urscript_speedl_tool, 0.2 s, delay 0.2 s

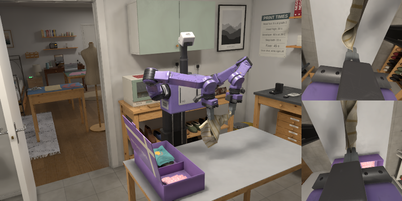R 338 495 1323, 10 99 5, 43 0 -90, 3. L 486 494 1392, -10 99 -5, -43 0 90, 2. Base. Camera 786, -1 27 96, 100 5 0

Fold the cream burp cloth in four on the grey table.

speedl(in_tool([0.000, 0.000, 0.000, 0.00, 0.00, 0.00]), a=5) # right
rq_move(239) # right
speedl(in_tool([0.000, 0.000, 0.000, 0.00, 0.00, 0.00]), a=5) # left
rq_move(255) # left
set_base([0.000, 0.000, 0.00])
